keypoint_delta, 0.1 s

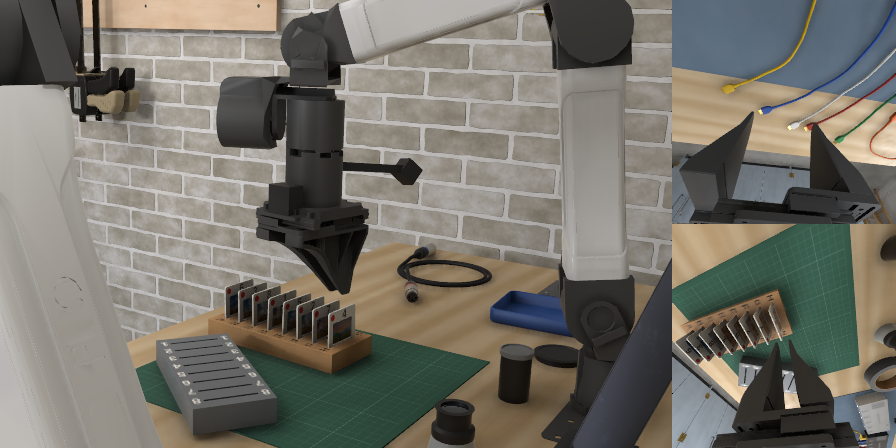R 11 242 833, 0 100 -1, 74 -1 -67, 14. L -326 232 427, 1 100 -1, -57 0 -82, 75. Camera 338, 1 21 98, 100 -3 0

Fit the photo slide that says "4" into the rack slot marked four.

R501506497497500499501500504
